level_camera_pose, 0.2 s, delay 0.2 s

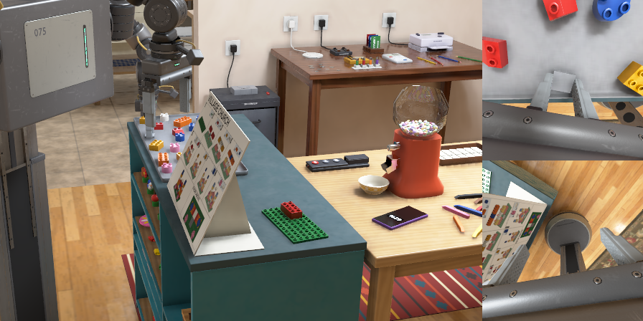R -144 441 1413, 0 100 0, -51 0 -86, 110. L -297 781 2285, 0 100 -1, 3 -1 -100, 31. Base. Camera 803, 1 36 93, 100 -2 0
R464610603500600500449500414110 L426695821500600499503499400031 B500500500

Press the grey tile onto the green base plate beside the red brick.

L430686818500600500505500400000
